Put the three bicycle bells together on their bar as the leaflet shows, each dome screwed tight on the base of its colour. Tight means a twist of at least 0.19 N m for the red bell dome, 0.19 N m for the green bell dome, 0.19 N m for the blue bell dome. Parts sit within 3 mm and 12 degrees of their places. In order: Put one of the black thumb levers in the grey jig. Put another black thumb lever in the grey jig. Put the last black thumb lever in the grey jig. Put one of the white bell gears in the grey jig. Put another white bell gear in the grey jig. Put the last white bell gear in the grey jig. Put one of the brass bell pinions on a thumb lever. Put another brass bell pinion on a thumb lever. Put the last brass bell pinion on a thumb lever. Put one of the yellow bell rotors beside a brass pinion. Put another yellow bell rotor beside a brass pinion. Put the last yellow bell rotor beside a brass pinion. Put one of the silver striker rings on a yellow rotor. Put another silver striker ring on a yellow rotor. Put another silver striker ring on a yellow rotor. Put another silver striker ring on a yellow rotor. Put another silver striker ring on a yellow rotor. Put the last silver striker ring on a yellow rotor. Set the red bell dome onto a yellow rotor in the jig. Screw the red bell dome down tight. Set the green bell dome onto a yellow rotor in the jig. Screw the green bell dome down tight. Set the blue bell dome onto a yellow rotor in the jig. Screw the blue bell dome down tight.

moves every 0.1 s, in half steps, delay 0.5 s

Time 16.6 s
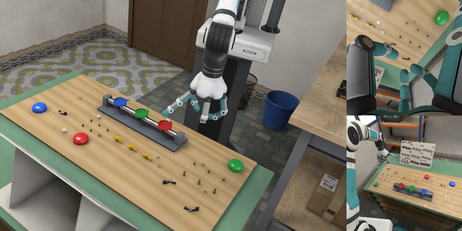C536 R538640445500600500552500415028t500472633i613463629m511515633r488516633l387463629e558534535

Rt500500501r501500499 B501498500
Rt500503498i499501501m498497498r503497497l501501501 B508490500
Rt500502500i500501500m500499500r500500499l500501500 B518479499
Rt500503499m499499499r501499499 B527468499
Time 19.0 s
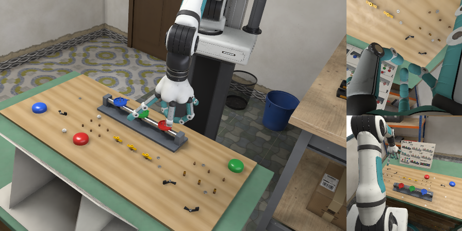C536 R513643436500600500552500414016t500484633i613463629m510513632r491513632l387463629e534537526

R497536503e500542500
R499536504e500542500
R499538501e499544499
R499540501e500544497
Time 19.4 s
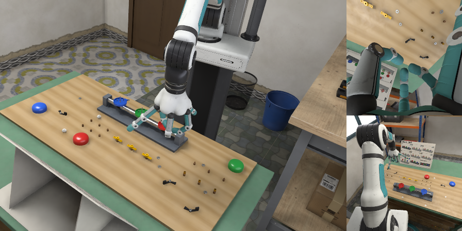C536 R513654436500600500552500414016t500484633i613463629m510513632r491513632l387463629e534546526

R500540503e500542497
R499536504e500540500
R499530501e500540500
R499520501e500534503
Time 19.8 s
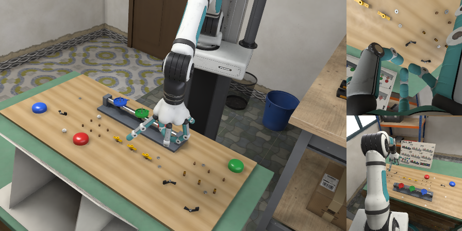C536 R513663436500600500552500414016t500484633i613463629m510513632r491513632l387463629e534555526

hold
hold
hold
hold
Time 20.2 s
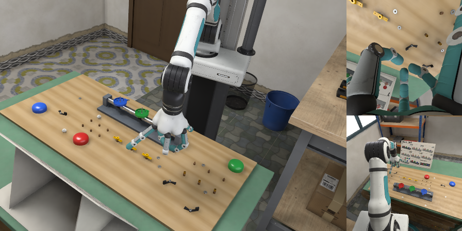C536 R513671436500600500552500414016t500484633i613463629m510513632r491513632l387463629e534564526

hold
R497512486500498500500
R494530468
R494556456500498500500
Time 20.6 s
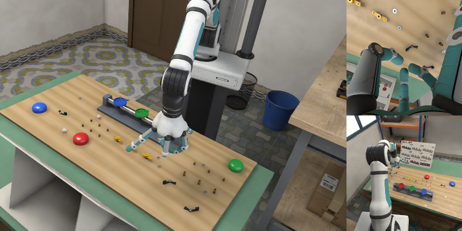C536 R513672436500600500552500414016t500484633i613463629m510513632r491513632l387463629e534566527

R494570459499496499500
R496562478
R497540494
R500516503
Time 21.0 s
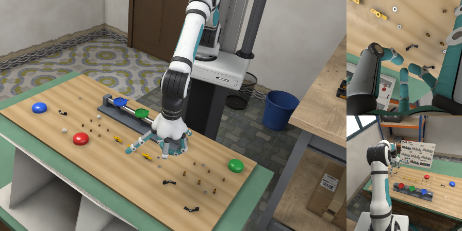C536 R513675433500600500552501415016t500484633i613463629m510513632r491513632l387463629e533569523

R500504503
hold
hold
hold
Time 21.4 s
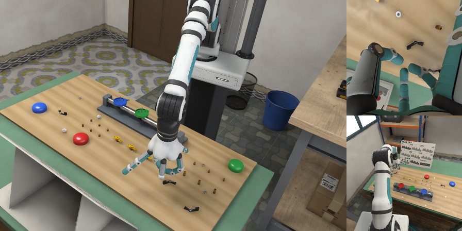C536 R512688427500600500554500416016t500484633i613463629m510513632r491513632l387463629e532579516

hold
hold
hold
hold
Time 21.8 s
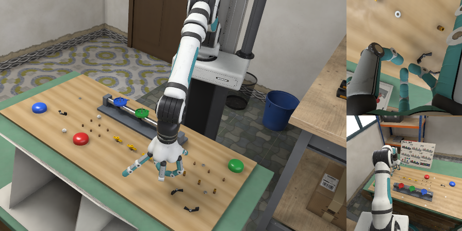C536 R512688427500600500554500416016t500484633i613463629m510513632r491513632l387463629e532579516

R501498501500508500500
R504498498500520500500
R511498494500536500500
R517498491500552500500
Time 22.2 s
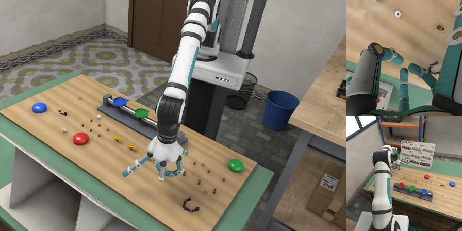C536 R512688427500600500554500416016t500484633i613463629m510513632r491513632l387463629e532579516

R523496486500570500500
R528498485500586500500
R529498483500594500500
R530498482500596500500
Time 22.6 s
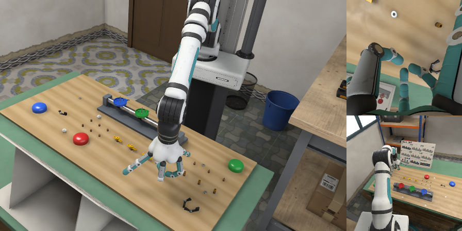C536 R513688426500600500541500409016t500484633i613463629m510513632r491513632l387463629e532580515

R533498481500598500500
R530498482500598500500
R530498482497598500500
R532498483497598500500
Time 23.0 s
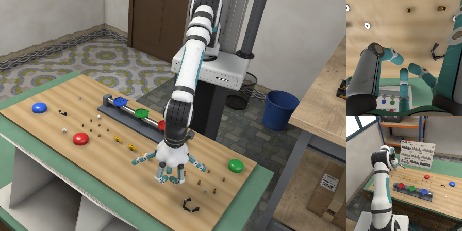C536 R519688422500600500482500402016t500484633i613463629m510513632r491513632l387463629e535582514

R532498483500596500500
R530498482500596500500
R530498482499598499500
R532498483499598499500
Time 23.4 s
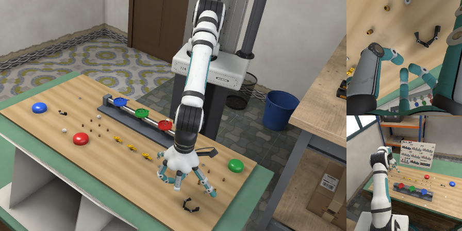C536 R526688418500600500422500438016t500484633i613463629m510513632r491513632l387463629e538585511

R533496481500598500500
R530498482500598500500
R529498483499596499500
R529498483499590499500
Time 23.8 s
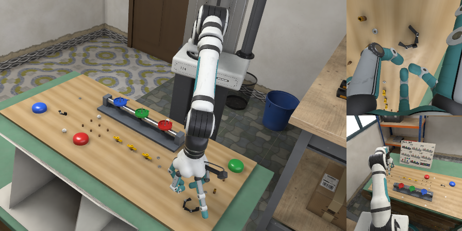C536 R533688414500600500400500505016t500484633i613463629m510513632r491513632l387463629e541589509

R526498486500578500500
R521498489500564500500
R514498494500544500500
R508496497499526501500
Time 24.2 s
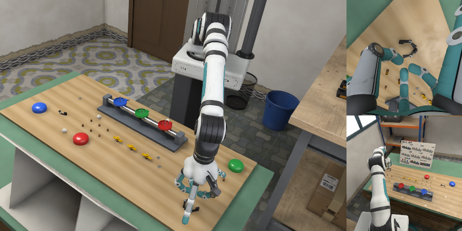C536 R540688409500600500429500570016t500484633i613463629m510513632r491513632l387463629e544594506

R501498501499512501500
hold
hold
R499498501
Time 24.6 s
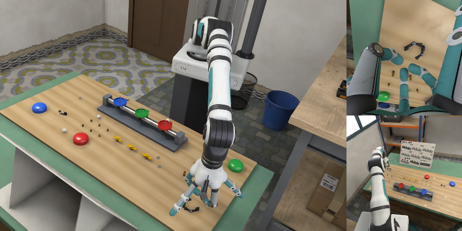C536 R544688406500600500469500595016t500484633i613463629m510513632r491513632l387463629e546598505

hold
hold
R499500501
R497502503500500497500
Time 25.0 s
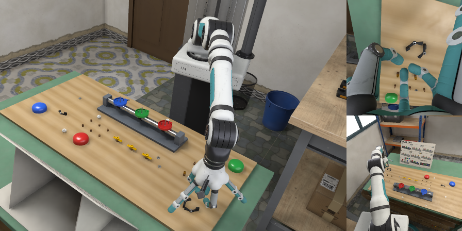C536 R545688406499600500474500597016t500484633i613463629m510513632r491513632l387463629e546598505

R494508500500502497500
R492512500500504500500
R490518499
R490522499500504500500
R490528499
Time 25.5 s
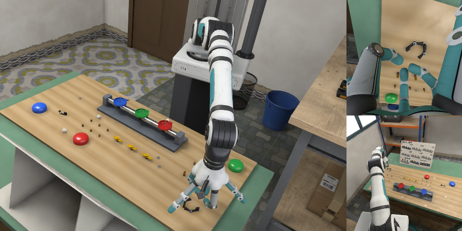C536 R545689406500600500474500597016t500484633i613463629m510513632r491513632l387463629e546599504

R491528498499504499500
R494528500
R496526502
R497520503
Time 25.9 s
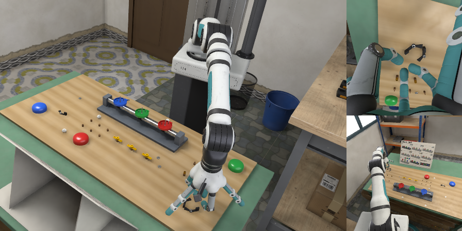C536 R543692405500600500476500597016t500484633i613463629m510513632r491513632l387463629e545602503

R497516503
R499508501
R499504501
hold
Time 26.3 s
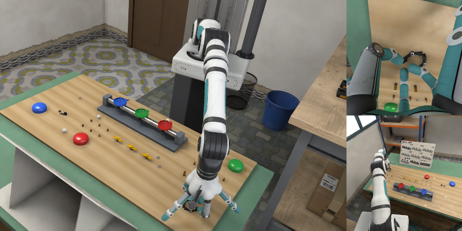C536 R542699404501600500478500598016t500484633i613463629m510513632r491513632l387463629e545606502

hold
hold
R499500504
hold
